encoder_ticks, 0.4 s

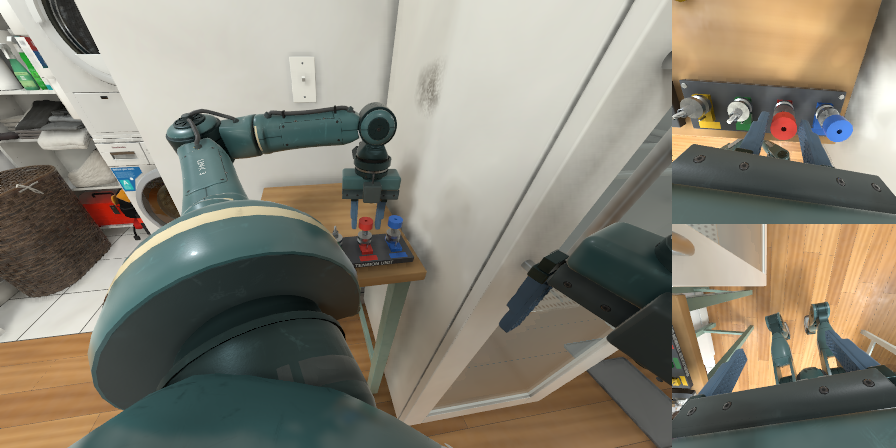R joints 111 5 -77 105 -66 98 -76, 283 56 167, 0 0 -100, 0 -100 0, 110. L joints 43 102 -32 122 103 -95 90, 303 422 82, 0 0 -100, 90 -44 0, 42. Torso joints 255. Base. Head 65 36. Camera 67 79 378, 34 73 -59, 90 -43 0
3309,2101,1174,3241,1299,3165,1188,110,2540,3203,1679,3441,3223,965,3067,42,255,0,0,2048,2785,2459

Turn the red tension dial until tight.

3309,2101,1174,3241,1299,3165,1188,110,2520,3211,1693,3440,3230,974,3660,42,255,0,0,2048,2784,2459
